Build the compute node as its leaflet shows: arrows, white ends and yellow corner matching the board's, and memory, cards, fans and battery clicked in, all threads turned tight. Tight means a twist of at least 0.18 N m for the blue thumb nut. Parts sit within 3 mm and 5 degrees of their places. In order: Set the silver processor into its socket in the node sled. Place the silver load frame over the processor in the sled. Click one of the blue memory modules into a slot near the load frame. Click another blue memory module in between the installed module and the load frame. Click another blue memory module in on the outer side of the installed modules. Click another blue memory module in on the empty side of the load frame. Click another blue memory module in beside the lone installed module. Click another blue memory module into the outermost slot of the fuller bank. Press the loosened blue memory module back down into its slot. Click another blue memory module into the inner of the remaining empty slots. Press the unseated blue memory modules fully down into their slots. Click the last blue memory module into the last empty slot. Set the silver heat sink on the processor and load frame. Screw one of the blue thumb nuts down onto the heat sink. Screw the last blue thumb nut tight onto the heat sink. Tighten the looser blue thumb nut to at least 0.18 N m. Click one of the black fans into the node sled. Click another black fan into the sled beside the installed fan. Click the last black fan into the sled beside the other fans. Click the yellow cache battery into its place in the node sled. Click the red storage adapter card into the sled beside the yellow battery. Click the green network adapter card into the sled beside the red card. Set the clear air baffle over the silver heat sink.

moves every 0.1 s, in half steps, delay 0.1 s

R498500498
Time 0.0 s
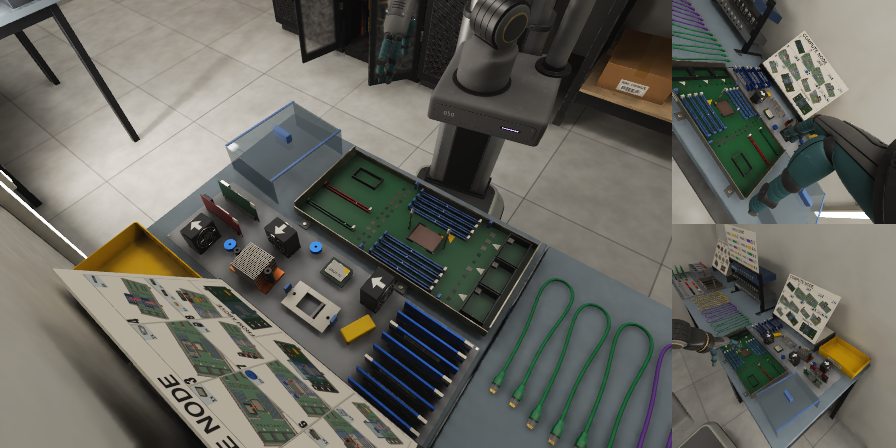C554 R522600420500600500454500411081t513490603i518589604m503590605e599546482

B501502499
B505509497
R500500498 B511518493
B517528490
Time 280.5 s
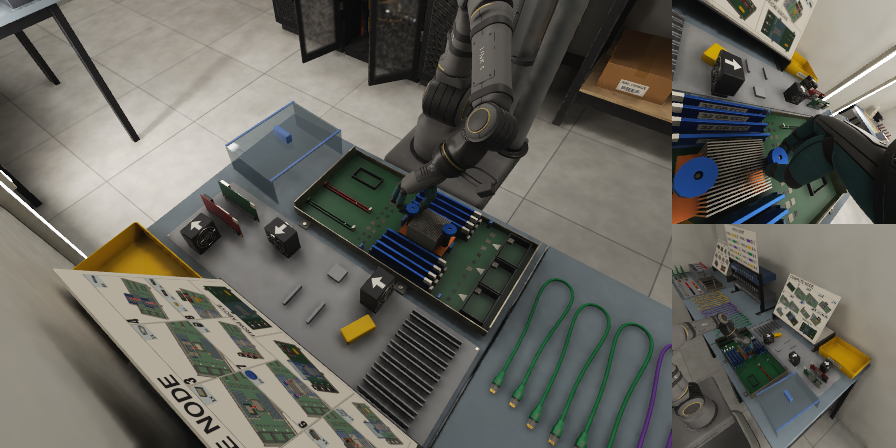C554 R528647369500600500400500500016t514525604i516555605m504552603e563579447

R496500498500596500500t507534483i501478491
R496500498500592500500t509534482i500477490m500493497
R496500498500564502500
Rt514531484m500495498
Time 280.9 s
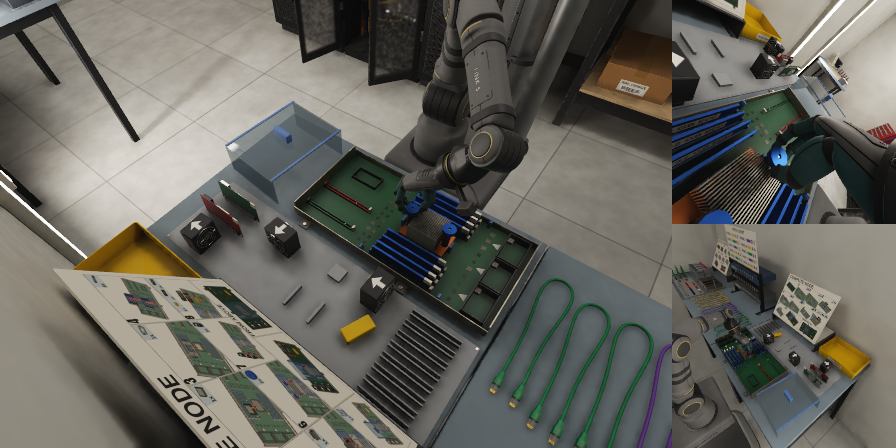C554 R528647369500600500413500550013t507526603i520554605m504551603e555580435

Rt517530485i500479491
hold
hold
Rt509520492i496484494m500499500
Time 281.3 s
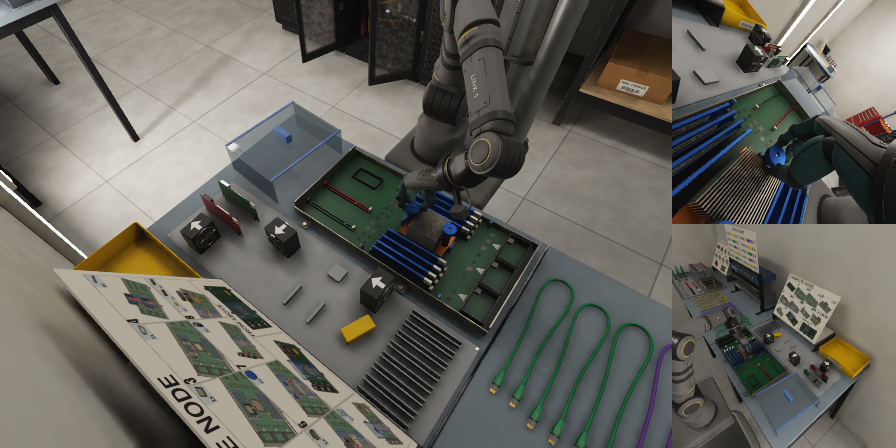C554 R529647370499600501418499557011t510527603i522554605m504548601e553581432

Rt501505499i495496499m500502501
Rt498500500i496501500m500503501
Rt500499500i499502500
R494500497t502499500i500502500m500503500
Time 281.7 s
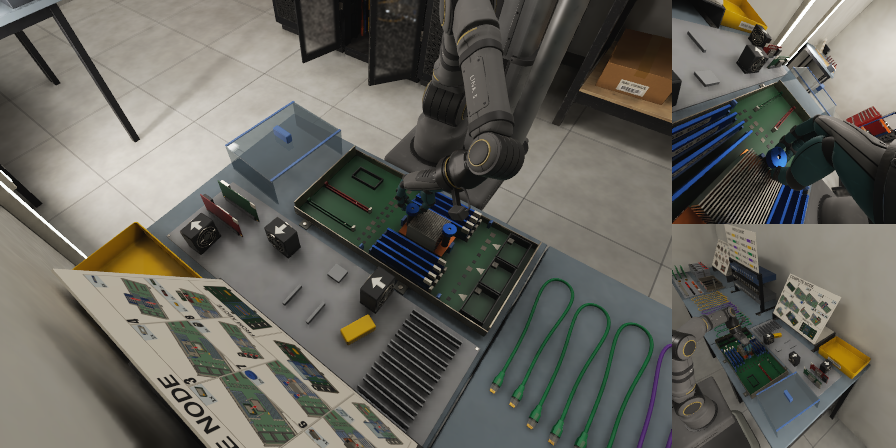C554 R528647369499600500418499557015t506525603i518556605m504550602e553581432

Rt503499500i500502500m500503500
Rt504493500i500506500m500509501
Rt507490500i500507500m500513502
Rt508490501i500505500m500510502
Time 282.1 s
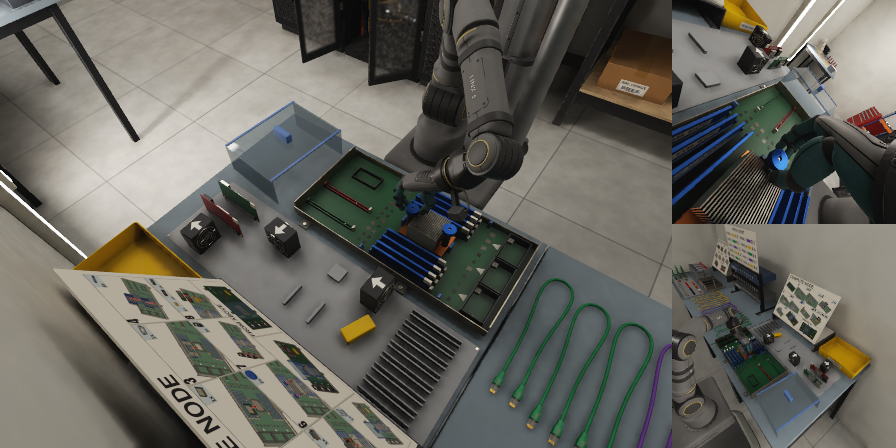C554 R528647369499600500418499557026t508520604i518560605m504557603e553581432

Rt504495501m500504502
Rt501500501
hold
R498494500
R498478500
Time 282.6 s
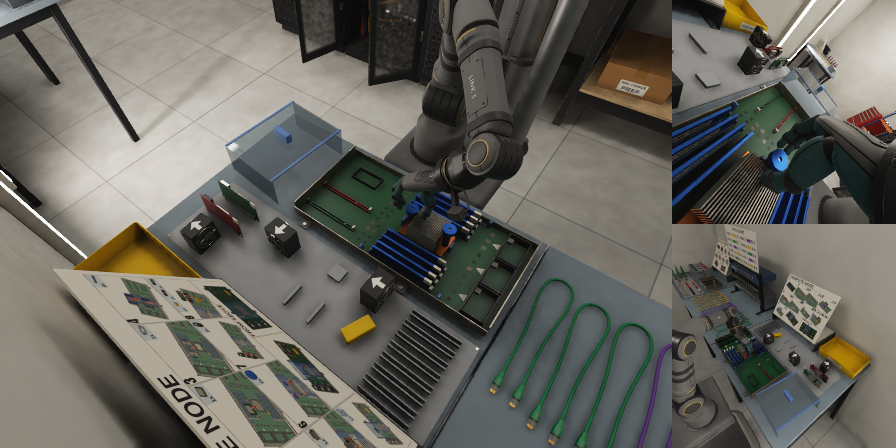C554 R528647369499600500418499557037t513514605i518563605m504563605e553581432

R500460500500494498500
R504450498500476498500m500501500
R506456495500454500500
R509472491500432500500
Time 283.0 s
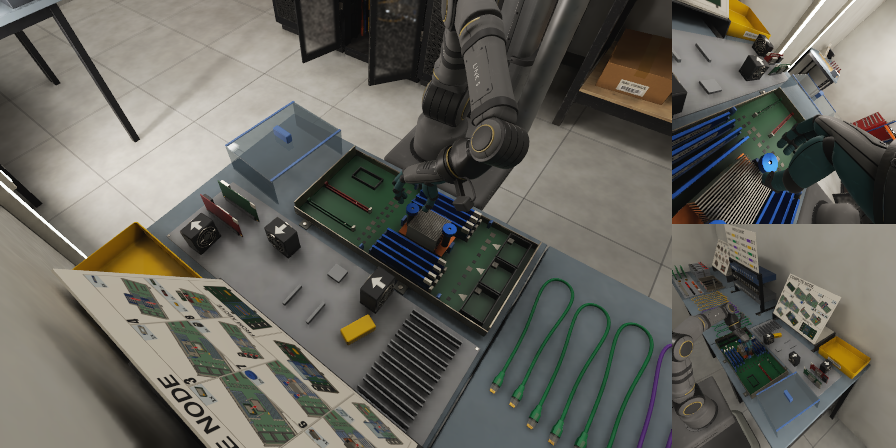C554 R528640368500600500413500550036t513515605i518563605m504563605e554580434

R511488489500418500500
R513498488500410500500
R513500488500408500500
R513500490500408500500
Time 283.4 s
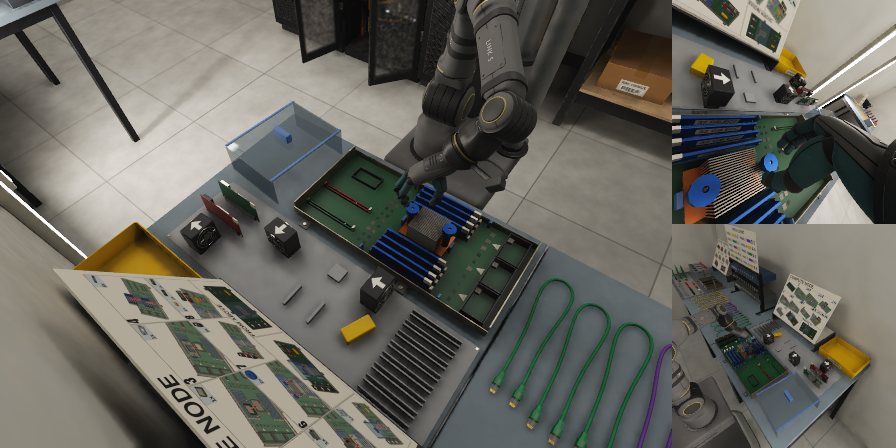C554 R531638366500600500400500502036t513515605i518563605m504564605e561579444

R513498490500408500500
R513498488500408500500e515508561
R511498489500408500500e502506552
R513500488500406498500e489506544
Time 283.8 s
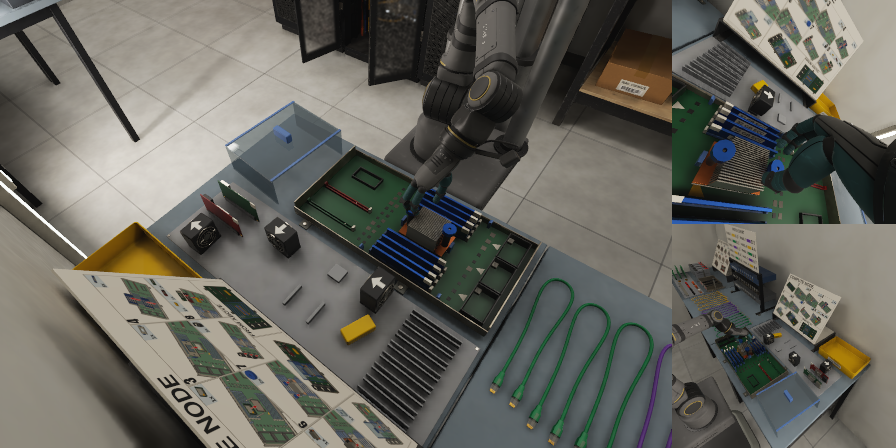C554 R533638365499600500411500454036t513515605i518563605m504564605e568579456

R511500489500408500500e480502533
R513500488500408500500
R511500487500408500500
R511500489500406500500
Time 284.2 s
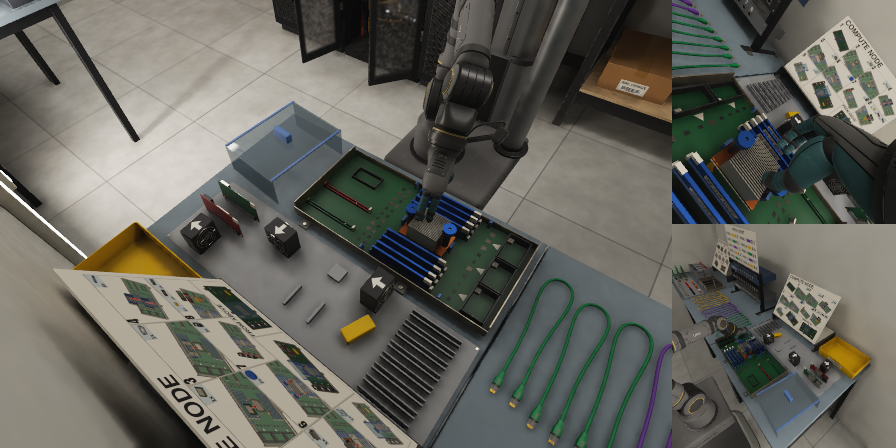C554 R536638363500600500456500410036t513515605i518563605m504564605e564580462

R511500489500406500500
R513500488500406500500
R513500488500406500500
R513500486498406500500
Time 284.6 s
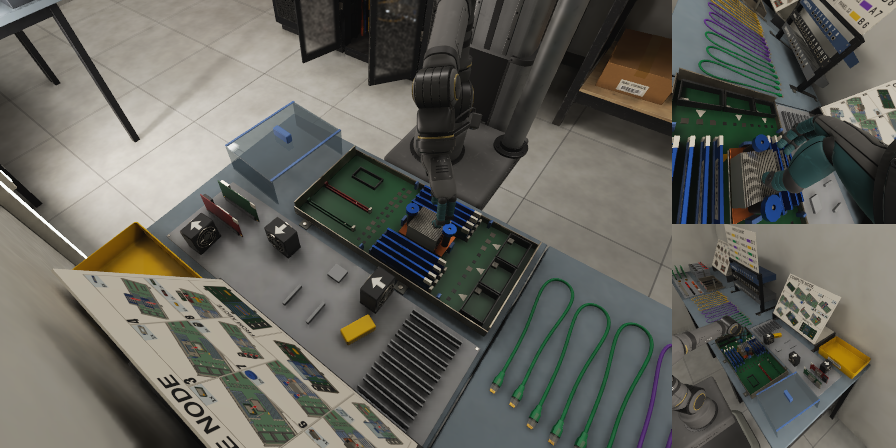C554 R538638361500600501512501401036t513515605i518563605m504564605e557580460

R511500487498408500500
R513500488500408500500
R513500488500408500500
R513500488500406500500
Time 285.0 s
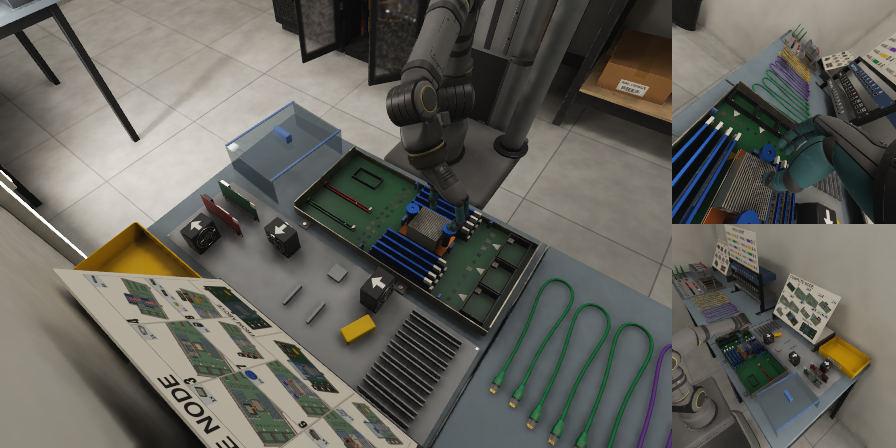C554 R541638358499600501563501423036t513515605i518563605m504564605e554579448

R513500488500406498500
R511502489500410500500
R511504491500418498500
R507514493500438500500
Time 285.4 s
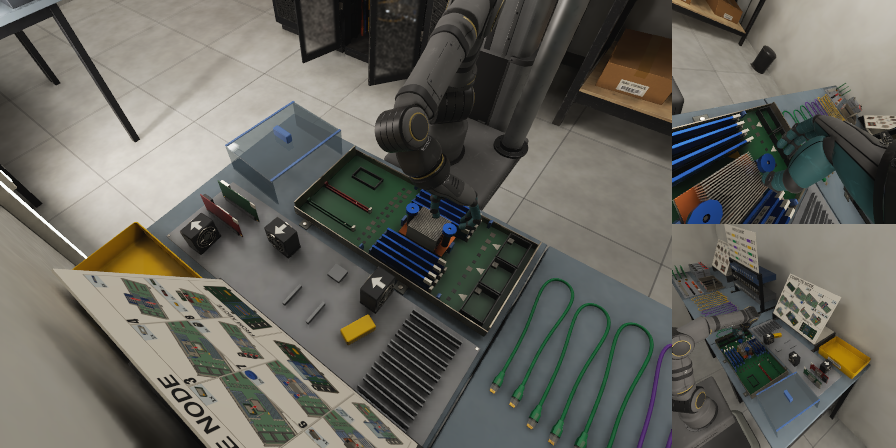C554 R543638356499600500595501469036t513515605i518563605m504564605e556581431

R506522495500462498500
R502518498500482500500
hold
hold
